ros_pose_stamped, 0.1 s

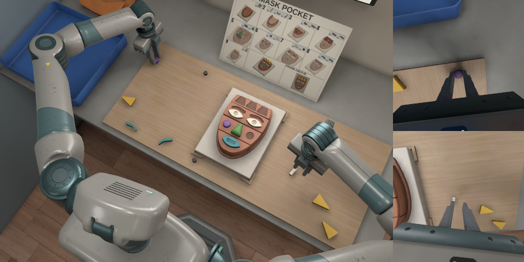R 507 -246 84, 0 0 -100, -25 -97 0, 25. L 668 451 33, 0 0 -100, 100 0 0, 26. Base. Camera 66 -211 1264, 30 26 -92, 51 -86 -8
right_pose: {position: {x: 0.5067, y: -0.2464, z: 0.0842}, orientation: {x: 0.992, y: -0.124, z: -0.002, w: 0.002}}
right_gripper: {position: 0.0254}
left_pose: {position: {x: 0.6677, y: 0.4510, z: 0.0329}, orientation: {x: -0.706, y: -0.708, z: 0.000, w: 0.002}}
left_gripper: {position: 0.0258}
base: {forward: 0.0000, left: 0.0000, turn_left: 0.000}

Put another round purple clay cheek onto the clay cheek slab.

right_pose: {position: {x: 0.5067, y: -0.2464, z: 0.0842}, orientation: {x: 0.992, y: -0.124, z: -0.002, w: 0.001}}
left_pose: {position: {x: 0.6666, y: 0.4473, z: 0.0452}, orientation: {x: -0.706, y: -0.708, z: 0.001, w: -0.002}}
left_gripper: {position: 0.0198}
